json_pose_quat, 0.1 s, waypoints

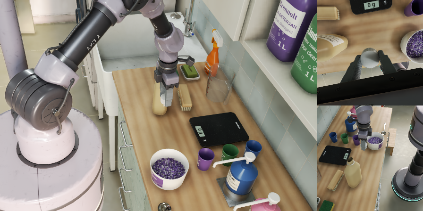R 453 271 203, 6 0 -100, 6 -100 0, 42. Camera 88 -650 1090, 25 68 -68, 96 -27 8
{"arm": {"position": [0.453, 0.271, 0.203], "rotation": [0.001, 0.999, 0.032, 0.028], "gripper": 0.042}}

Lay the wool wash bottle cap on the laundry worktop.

{"arm": {"position": [0.450, 0.261, 0.125], "rotation": [0.000, 0.999, 0.032, 0.004], "gripper": 0.032}}
